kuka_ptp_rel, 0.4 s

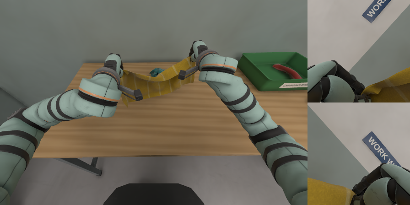R joints 54 36 -24 123 33 -103 79, 586 -151 301, 67 -2 -74, 74 -2 67, 0, tips 13 32 105, 18 44 106, 4 45 107. L joints 64 41 -42 138 53 -141 120, 499 117 300, 66 6 -75, -74 -8 -67, 0, tips 14 -29 105, 17 -41 105, 4 -39 106. Torso joints 225. Base. Head 0 42. Camera 152 0 543, 63 0 -77, 0 -100 0

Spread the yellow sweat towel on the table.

R: PTP_REL {A1 0.16, A2 -0.07, A3 0.10, A4 -0.03, A5 0.15, A6 -0.17, A7 -0.06}
L: PTP_REL {A1 0.07, A2 0.50, A3 0.00, A4 0.39, A5 -0.25, A6 0.68, A7 -0.34}
L: GRIP(0.4)
